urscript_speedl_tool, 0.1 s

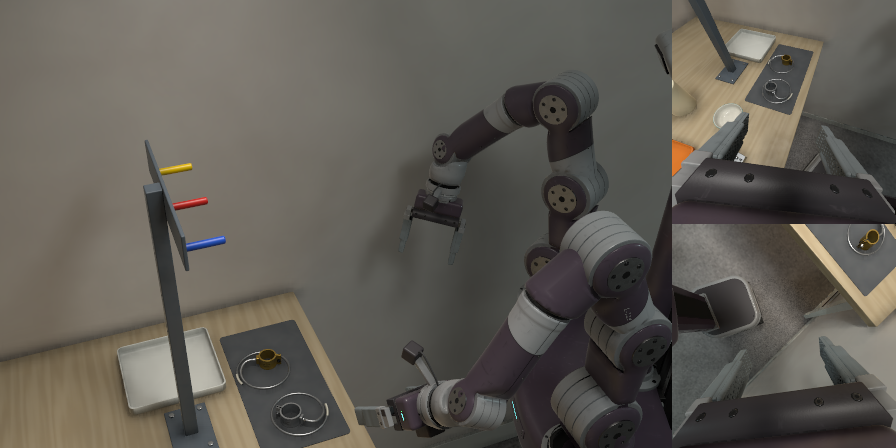R 190 971 1301, -19 96 -23, -96 -13 23, 94. L 86 966 874, -49 65 58, 83 14 55, 94. Base. Camera 1154, 0 57 82, 100 0 0

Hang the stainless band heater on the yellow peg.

speedl(in_tool([-0.002, 0.009, 0.005, 0.00, 0.00, 0.00]), a=5) # right
rq_move(0) # right
speedl(in_tool([0.001, -0.006, 0.008, 0.00, 0.00, 0.00]), a=5) # left
rq_move(0) # left
set_base([-0.003, -0.001, 0.00])
